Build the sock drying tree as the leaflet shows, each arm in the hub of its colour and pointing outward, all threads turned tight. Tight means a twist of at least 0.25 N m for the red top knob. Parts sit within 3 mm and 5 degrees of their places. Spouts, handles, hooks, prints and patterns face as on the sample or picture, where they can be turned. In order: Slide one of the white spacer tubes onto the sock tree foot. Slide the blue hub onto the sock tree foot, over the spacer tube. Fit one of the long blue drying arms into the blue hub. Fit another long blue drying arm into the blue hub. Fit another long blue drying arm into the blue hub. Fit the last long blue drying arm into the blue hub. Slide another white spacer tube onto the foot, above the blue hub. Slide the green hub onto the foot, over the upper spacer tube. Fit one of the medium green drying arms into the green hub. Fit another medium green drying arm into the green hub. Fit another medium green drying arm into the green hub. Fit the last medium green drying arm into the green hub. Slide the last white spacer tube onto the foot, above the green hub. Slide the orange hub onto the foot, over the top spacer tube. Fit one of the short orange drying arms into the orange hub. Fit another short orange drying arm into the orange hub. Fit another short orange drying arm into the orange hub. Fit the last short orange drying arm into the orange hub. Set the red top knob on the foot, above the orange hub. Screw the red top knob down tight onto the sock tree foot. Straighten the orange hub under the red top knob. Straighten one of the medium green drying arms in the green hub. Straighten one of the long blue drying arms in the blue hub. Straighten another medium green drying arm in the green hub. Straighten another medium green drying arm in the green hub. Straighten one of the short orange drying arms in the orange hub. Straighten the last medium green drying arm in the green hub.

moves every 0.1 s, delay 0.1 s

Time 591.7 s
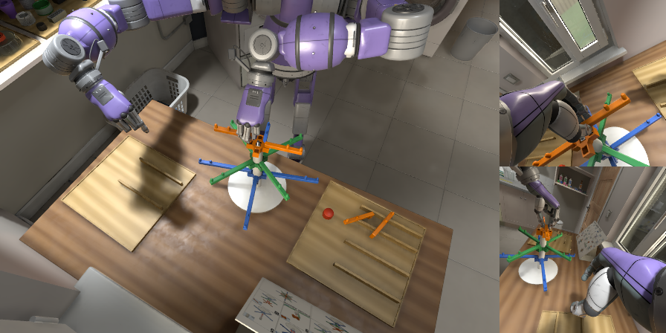C559 R425652374525596508563490423029t515516625i515577625m506543574r490540566e411623456 L498654367498600498525502597007t516465624i524443626m507443625r490457556e580595387

L501506501499500500500
L500508501499500500500
L500511501
L500512500
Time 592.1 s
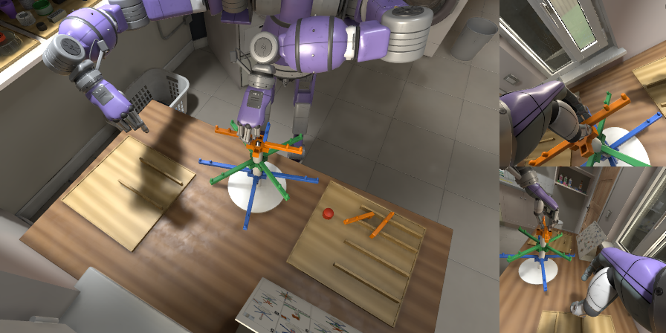C559 R425652374525596508563490423029t515516625i515577625m506543574r490540566e411623456 L498657367497600496526504597007t516465624i524443626m507443625r490457556e580596387

L501513500500501500500
L502515500500502501500
L502517500501503501500i496514494
L503517499501503501500
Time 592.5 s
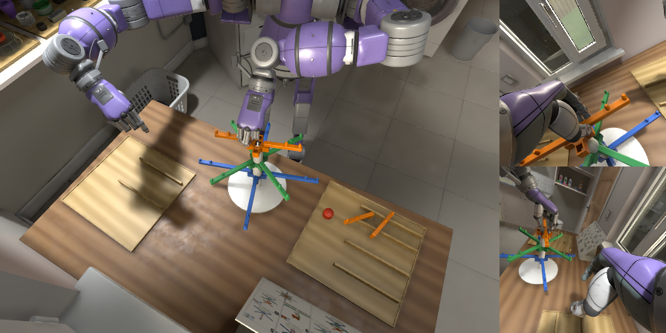C559 R425652374525596508563490423029t515516625i515577625m506543574r490540566e411623456 L498660367496600495527506596007t517465624i524443626m507444625r490457556e581598386

L502514499
L502512500501501500500
hold
Lt501475489i499514494
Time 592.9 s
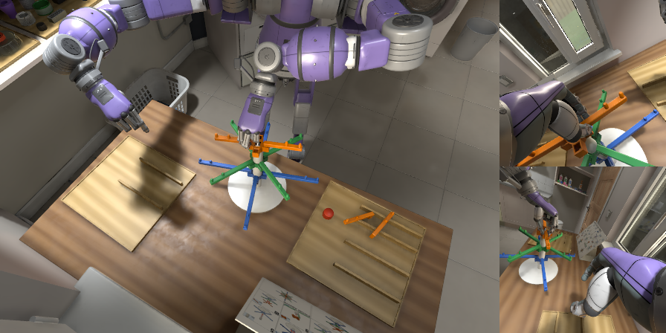C559 R425652374525596508563490423029t515516625i515577625m506543574r490540566e411623456 L498662367494600496530506595007t517465624i522442626m507444624r490457556e582600385

hold
hold
L502508500
L502504501501501500500
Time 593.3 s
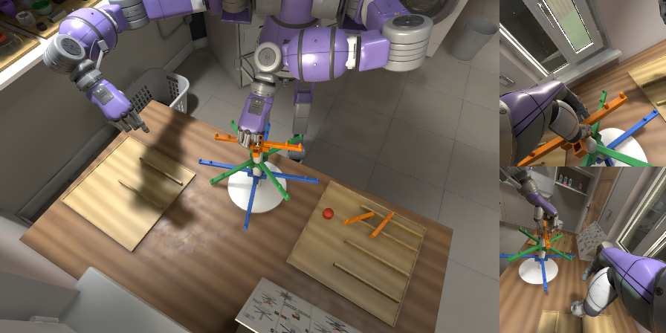C559 R425652374525596508563490423029t515516625i515577625m506543574r490540566e411623456 L498662367494600496530506595007t517465624i525443625m507444624r490457556e582600385

L502500500
L502496500501501501500e506495501
L502495500501501502500
L501495500501501503500m498513494
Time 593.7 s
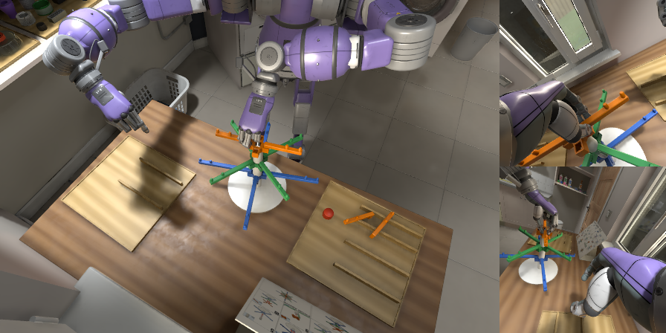C559 R425652374525596508563490423029t515516625i515577625m506543574r490540566e411623456 L498661367493600497531505595007t517465624i525443625m507443625r490457556e584600386

L500496500
hold
hold
hold
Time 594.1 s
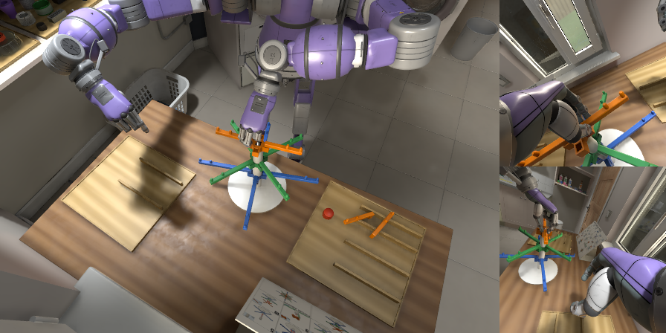C559 R425651374525596508563490423029t515516625i515577625m506543574r490540566e411623456 L499660367491600498532505595007t517465624i525443625m507444625r490457556e585599386

L498503500499499497500
L497505500498497494500
L498506500
L499505500500499497500
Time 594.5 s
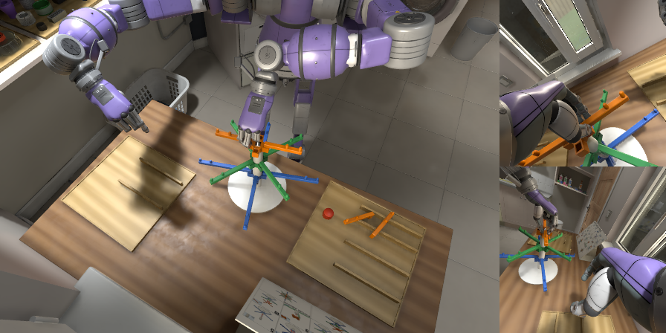C559 R425652374525596508563490423029t515516625i515577625m506543574r490540566e411623456 L498661367496600496530505595007t516465624i525443625m507444625r490457556e582599386

L501502500500500499500
L501500500t502481493i497510496m499510494
L500500500t500493498i499503499m499504498
Lt500501500i500499500m500499500
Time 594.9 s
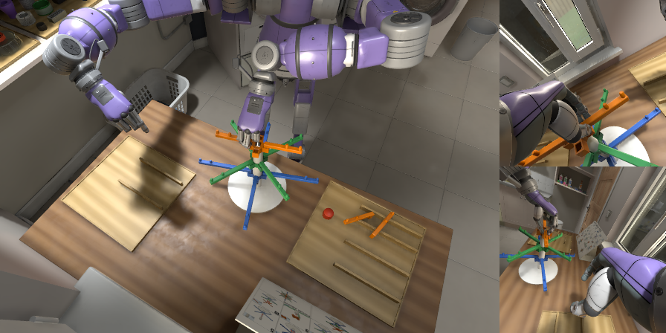C559 R425652374525596508563490423029t515516625i515577625m506543574r490540566e411623456 L498661367497600496529505595007t517465624i524443625m507444625r490457556e581599386

Lt500501500i501499500
Lt500501500i500498500m500498500
Lt500502500i500498500m500498500
Lt500505500i500493500m500493500r500501502
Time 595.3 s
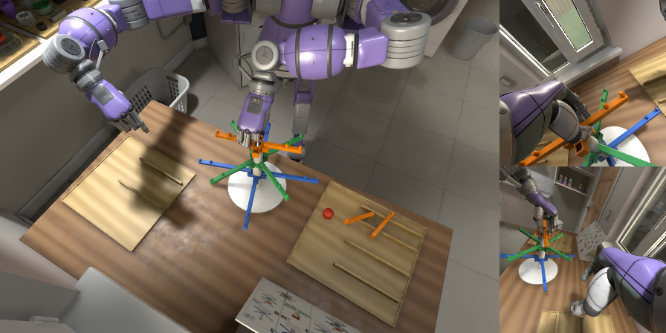C559 R425652374525596508563490423029t515516625i515577625m506543574r490540566e411623456 L498661367497600496529505595012t517468624i525441626m507441625r490457556e581599386

Lt499507500i500493500m500492500r500501505
Lt499504500i499495500r500503506
Lt499501500r500502507
L500499500m499500500
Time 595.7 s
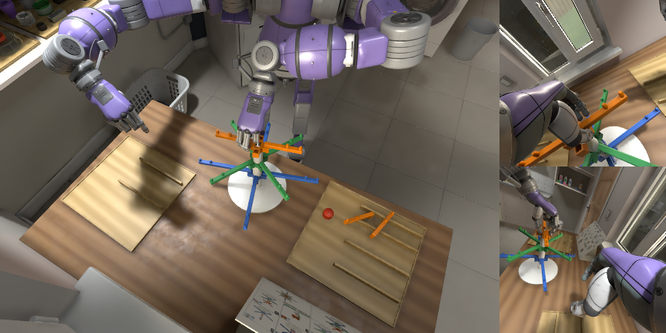C559 R425652374525596508563490423029t515516625i515577625m506543574r490540566e411623456 L498661367497600496529505595025t516473624i524434626m507434625r490459561e581599386

L499497501r500500504
L498493500
L498489497500498500500
L501487492500496500500
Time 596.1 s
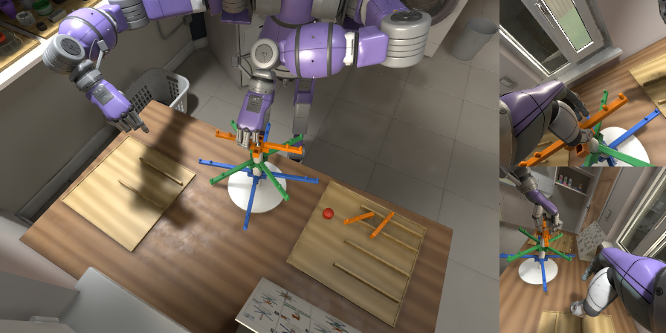C559 R425652374525596508563490423029t515516625i515577625m506543574r490540566e411623456 L498659367497600496529505596024t515473624i524434626m506434625r490460566e581598386

L508489482500491500500
L518494471500487500500e508495501
L529501462500481500500
L539508458500477500500m500499500
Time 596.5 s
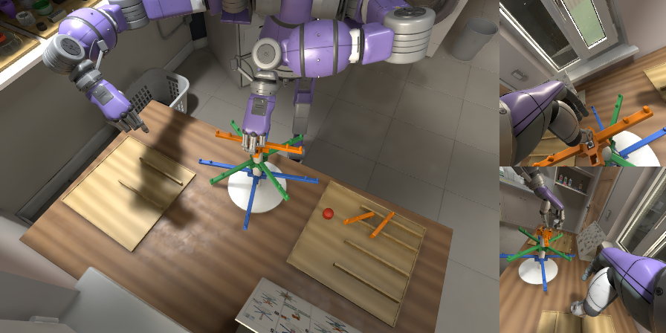C559 R425652374525596508563490423029t515516625i515577625m506543574r490540566e411623456 L502656359498600495516505599024t515473624i524434626m506434625r490460566e582596386

L545516460501475499500
L547518465501476499500e517509498
L549522470500477500500e520509499
L551524474500478500500
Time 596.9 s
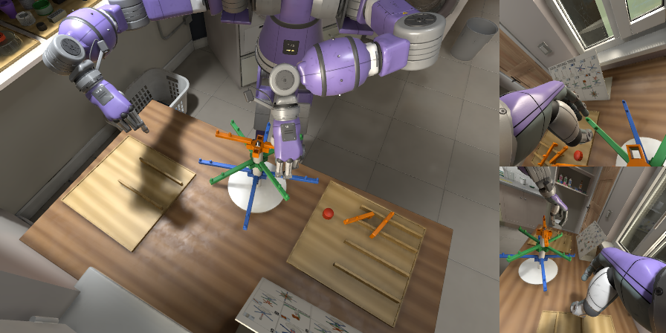C559 R425652374525596508563490423029t515516625i515577625m506543574r490540566e411623456 L522662344500600497481503598024t515473624i524434626m506433625r490460566e589600386

L551526478500480500500
L553529481500482499500
L553529483500484499500e526514502
L554530485500486500500e527513504
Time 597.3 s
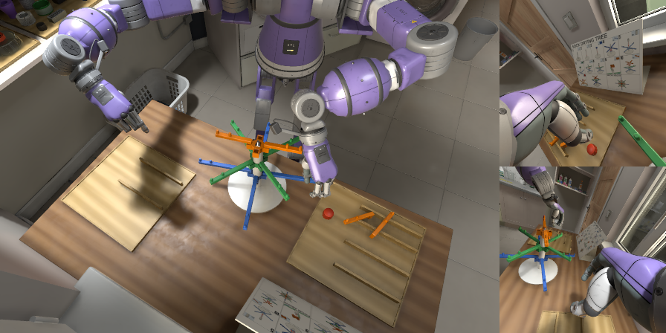C559 R425652374525596508563490423029t515516625i515577625m506543574r490540566e411623457 L543673336501600497455503589024t515473624i524434626m506433625r490460566e599606386

L553530487500488500500e527515505
L553529489500490500500e528514507
L554532490500491499500e527515508
L554530489500492500500e526514509
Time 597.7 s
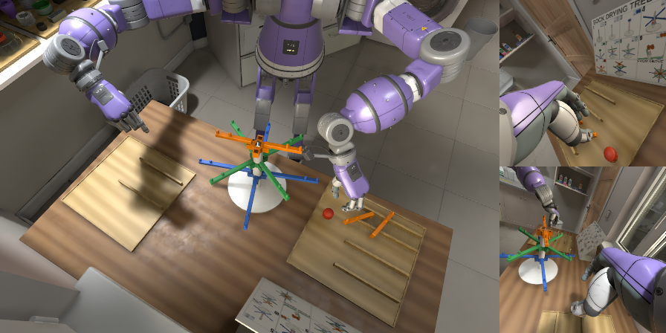C559 R425652374525596508563490423029t515516625i515577625m506543574r490540566e411623456 L569687331501600497439503579024t515473624i524434626m506433625r490460566e613613390

L553531490500494500500e525515510
L554532490500495500500e524516510
L549528491500496500500e520514510
L543525493500497500500e515512508
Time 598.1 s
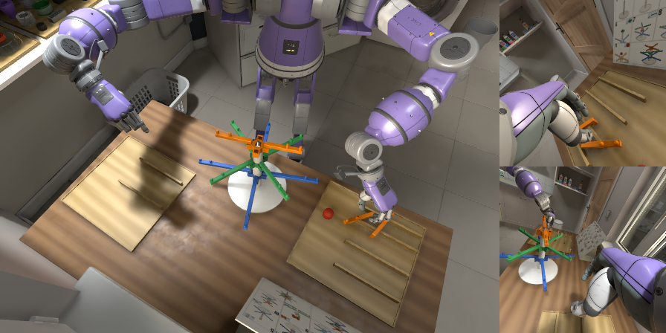C559 R425652374525596508563490423029t515516625i515577625m506543574r490540566e411623456 L588698328501600498434503575024t515473624i524434626m506433625r490460566e620617393

L530517495500498500500
L519512497
L510505498499499500500
hold
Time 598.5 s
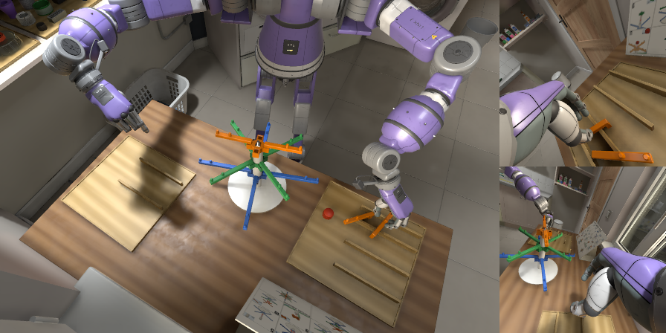C559 R425652374525596508563490423029t515516625i515577625m506543574r490540566e411623456 L599705326501600498432502573024t515473624i524434626m506433625r490460566e625621396

hold
hold
L497504495
L495510491
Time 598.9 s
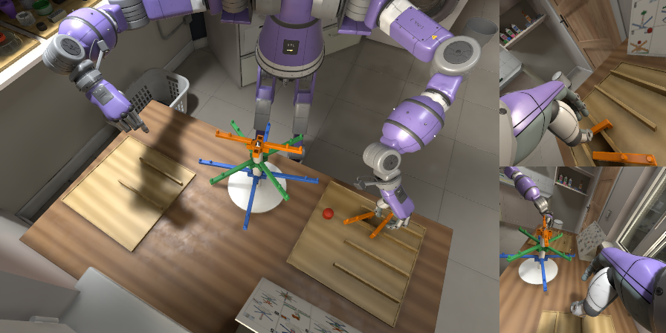C559 R425652374525596508563490423029t515516625i515577625m506543574r490540566e411623456 L600705326502600497432503573024t515473624i524434626m506433625r490460566e625622396

L494518488
L494523487
L496524491
L497522496
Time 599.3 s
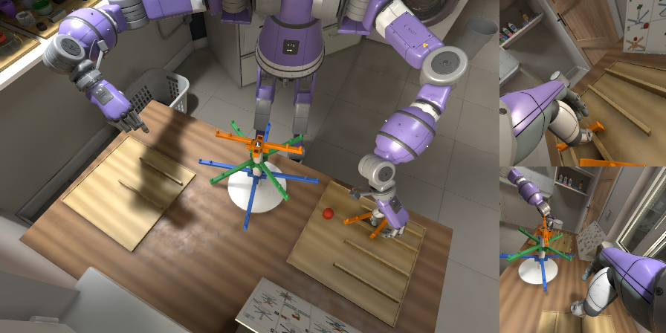C559 R425652374525596508563490423029t515516625i515577625m506543574r490540566e411623456 L598713321501600498432503573024t515473624i524434626m506433625r490460566e620626393

L499515499
L500509500
L501505500
hold
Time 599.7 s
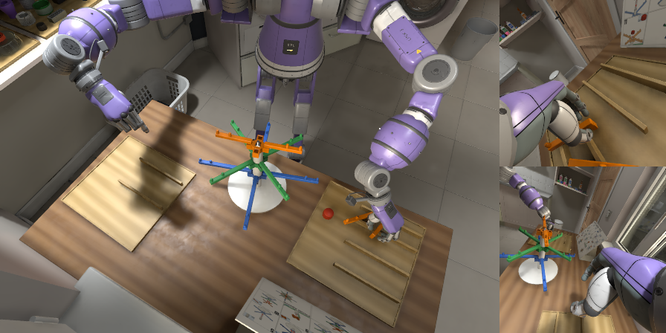C559 R425652374525596508563490423029t515516625i515577625m506543574r490540566e411623456 L597719321502600498432503573024t515473624i524434626m506433625r490460566e617631392

hold
Lt500498500i500503500m500503500
Lt500496500i500505500m500505500
Li500505500m500505500
Lt500496500i500506500m500505500
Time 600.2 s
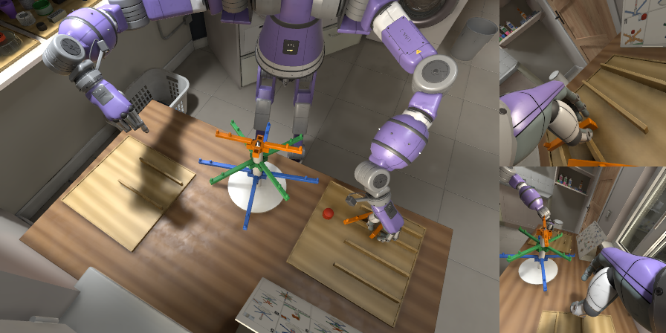C559 R425652374525596508563490423029t515516625i515577625m506543574r490540566e411623456 L597719321502600497432503573020t515471624i524436626m506435625r490460566e617631392

Lt500497500i500506500m500505500
Lt499497500i500506500m500505500
Lt499496500i500506500m500505500
Lt499500500i500502500m500501500
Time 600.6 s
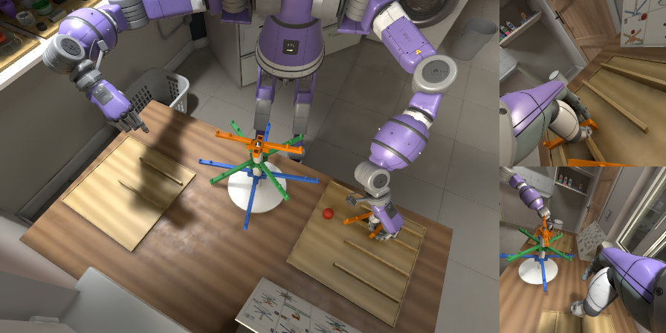C559 R425652374525596508563490423029t515516625i515577625m506543574r490540566e411623456 L597719321502600497432503573011t515468624i524443626m506441626r490460566e617631392

Lt501492498i499504498m500504498r500500499
Lt502483494i498507496m500507496r500500497
Lt503477492i498510496m500510495
Lt503479492i498510496r500500497
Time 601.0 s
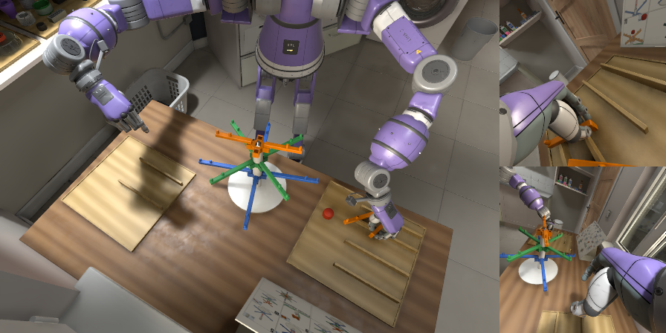C559 R425652374525596508563490423029t515516625i515577625m506543574r490540566e411623456 L597719321502600497432503573008t515467624i524444625m506443625r490460565e617631392

Lt503479492i498511496m499510495r500500497
Li497511496
Lr500500497
L499499500t503477491i497513495m499512494r500499497
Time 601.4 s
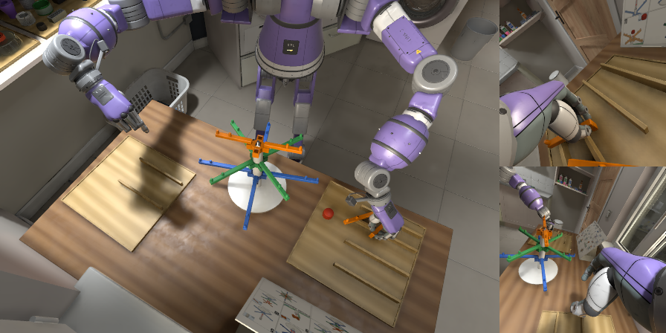C559 R425652374525596508563490423029t515516625i515577625m506543574r490540566e411623456 L597719321502600497432503573007t515466624i524444626m506443625r490460561e617631392

L499496500t503475490i497514494e499494498
L499491500m499513494r500499497
L497483500500502500500
L494477502500506500500t504474489r500499498
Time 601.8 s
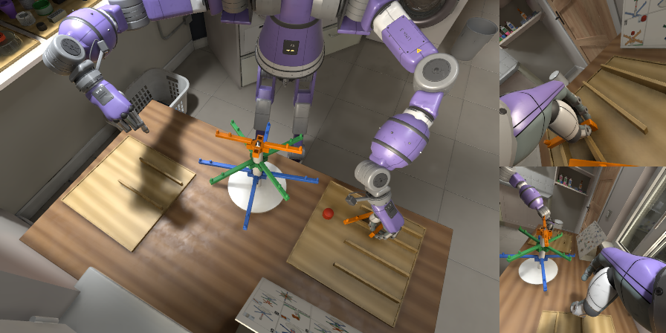C559 R425652374525596508563490423029t515516625i515577625m506543574r490540566e411623456 L597717321502600497432503573007t515466624i524444626m507443625r490459558e617629392

L486472505500513500500
L477471508500520499500
L468470510500527500500e512479505
L461470512501532500500e510478505
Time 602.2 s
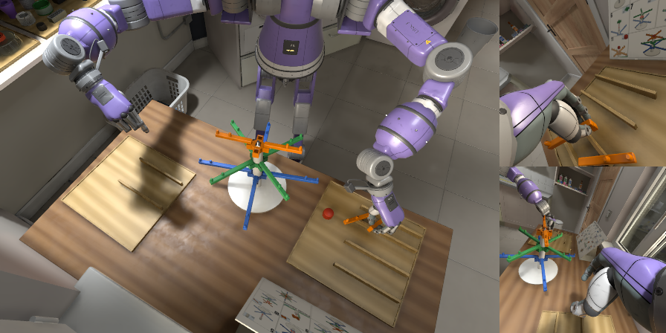C559 R425652374525596508563490423029t515516625i515577625m506543574r490540566e411623456 L592707322501600497445503583007t515466624i524444626m507443625r490458556e622623394

L457470515501533500500e508480505
L453468516500535500500e505480504
L453468517500534500500
L451467517500535501500
